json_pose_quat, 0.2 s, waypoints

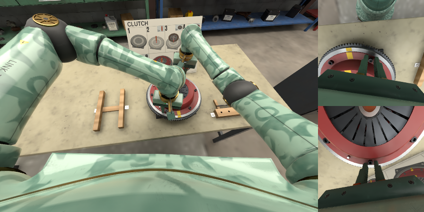R 586 -115 83, 1 0 -100, 16 99 0, 19. L 354 -27 83, 1 0 -100, 15 99 0, 18. Base. Camera 128 2 528, 49 1 -87, 2 -100 0
{"right": {"position": [0.586, -0.115, 0.083], "rotation": [0.004, 0.078, 0.997, 0.001], "gripper": 0.019}, "left": {"position": [0.354, -0.027, 0.083], "rotation": [0.004, 0.076, 0.997, 0.001], "gripper": 0.018}, "base": [0.000, 0.000, 0.000]}

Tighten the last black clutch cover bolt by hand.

{"right": {"position": [0.586, -0.113, 0.083], "rotation": [0.003, -0.065, 0.998, 0.001], "gripper": 0.010}, "left": {"position": [0.353, -0.029, 0.083], "rotation": [0.004, -0.067, 0.998, -0.004], "gripper": 0.010}}
